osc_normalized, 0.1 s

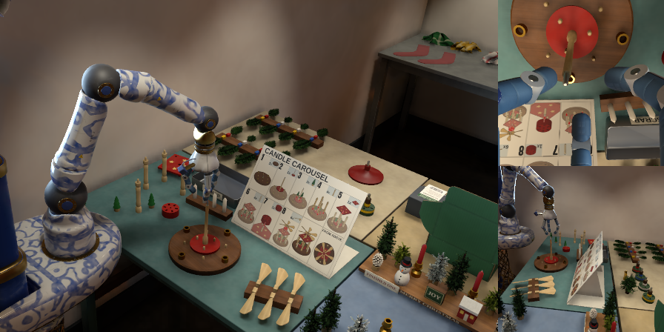R 430 -171 977, 3 0 -100, 54 84 2, 45, tips 0 -31 146, 26 15 146, -27 16 146. Base. Camera -660 -1124 1937, 70 50 -51, 62 -78 9

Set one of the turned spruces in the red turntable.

[-0.034, 0.126, 0.009, -0.002, 0.005, 0.027, 0.36, 0.000, 0.000, 0.000, 0.000, 0.000, 0.000, 0.000, 0.000, 0.000, 0.000, 0.000, 0.000]
